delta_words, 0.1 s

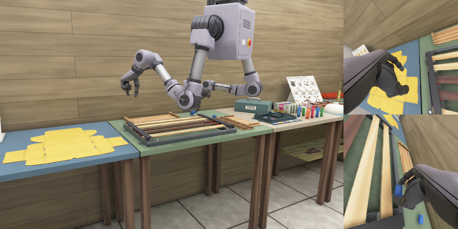R 158 387 1810, -4 98 19, -100 -5 7, 13, tips 14 27 124, 22 66 125, 5 44 63, -12 43 55, -28 40 51. L -219 202 1381, 0 100 0, 84 0 -54, 26, tips 15 -18 124, 23 -75 125, 5 -43 74, -11 -40 66, -27 -38 59. Base. Camera 462, 0 22 98, 100 0 0

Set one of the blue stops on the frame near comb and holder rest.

R left 4 away 21 cw 10 close 13t503513497i499489497r500500500l500500500 L right 0 open 1t500500500i500500500m500500500r500500500l500500500 B500500500
